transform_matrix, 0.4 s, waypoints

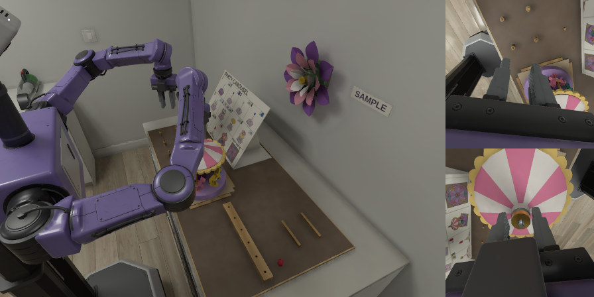R 519 -13 232, 1 0 -100, -93 -37 0, 37. L 492 229 253, 0 0 -100, 84 -55 0, 30. Camera 280 -686 755, 35 70 -63, 89 -45 -1
right matrix: 0.368 -0.930 0.006 0.519 -0.930 -0.368 -0.003 -0.013 0.005 -0.004 -1.000 0.232; gripper: 0.037
left matrix: 0.546 0.838 -0.002 0.492 0.838 -0.546 0.002 0.229 0.000 -0.003 -1.000 0.253; gripper: 0.030

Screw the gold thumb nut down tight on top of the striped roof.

right matrix: 0.360 -0.933 0.006 0.519 -0.933 -0.360 -0.003 -0.013 0.005 -0.004 -1.000 0.231; gripper: 0.000
